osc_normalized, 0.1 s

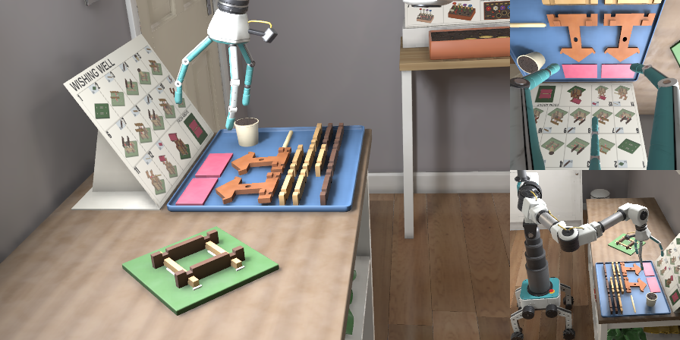R 678 -420 958, 26 -1 -97, 50 85 12, 154, tips 0 -84 199, 72 42 199, -72 42 199. Base. Camera 313 913 1383, 20 -90 -38, -98 -18 -10

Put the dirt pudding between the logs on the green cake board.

[0.001, -0.021, -0.009, 0.000, 0.000, 0.000, -0.76, 0.000, 0.000, 0.000, 0.000, 0.000, 0.000, 0.000, 0.000, 0.000, -0.004, -0.086, 0.001]
